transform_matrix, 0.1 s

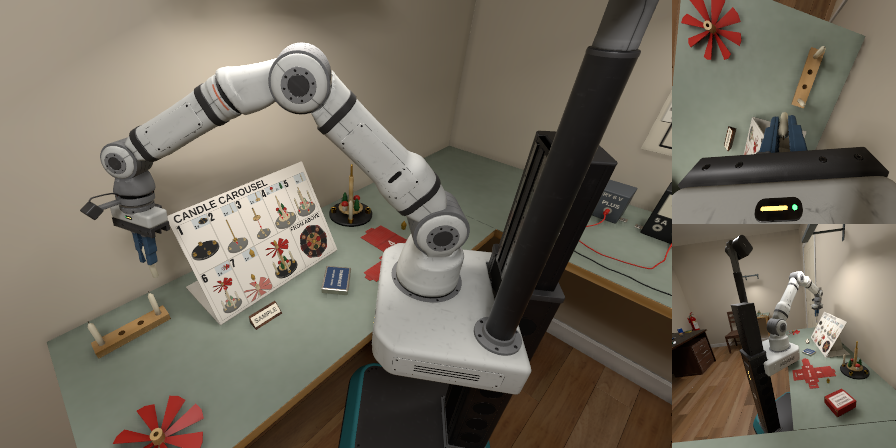R 675 146 221, 4 17 -98, 97 -23 0, 12. Base. Camera 156 649 725, 15 -80 -58, -98 -18 -1
matrix: 0.231 0.972 0.039 0.675 0.958 -0.234 0.168 0.146 0.173 -0.002 -0.985 0.221; gripper: 0.012
base: 0.000 0.000 0.000

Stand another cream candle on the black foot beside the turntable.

matrix: 0.248 0.968 0.042 0.621 0.953 -0.251 0.167 0.108 0.173 -0.002 -0.985 0.238; gripper: 0.010
